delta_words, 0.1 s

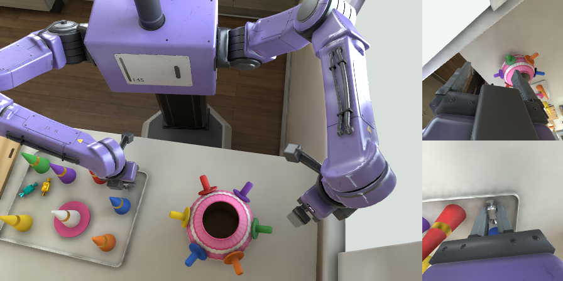R -255 908 244, 0 100 0, 99 0 -11, 22. L 195 634 124, 0 100 0, -80 0 -60, 94. Base. Camera 927, -1 93 38, 100 1 0

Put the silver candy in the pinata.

R away 1 tipaway 0 close 3 L right 0 B500500500
